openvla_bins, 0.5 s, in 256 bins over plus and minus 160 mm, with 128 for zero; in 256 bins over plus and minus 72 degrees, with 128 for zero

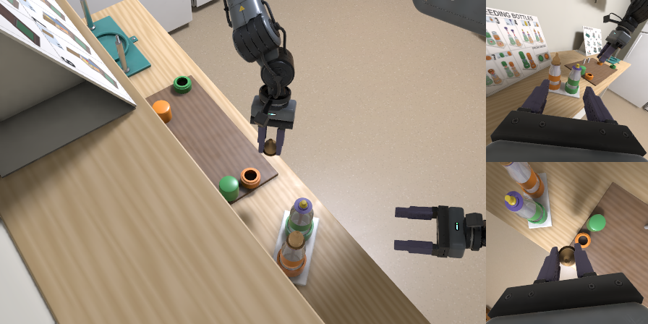R 64 -35 1255, -4 78 63, -98 -14 12, 30. L 329 139 1124, -96 -4 26, 18 -82 54, 66. Base. Camera 1197, 1 -54 -84

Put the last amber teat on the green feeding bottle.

174 181 74 119 105 98 74 128 128 128 128 128 128 179 128 128 128
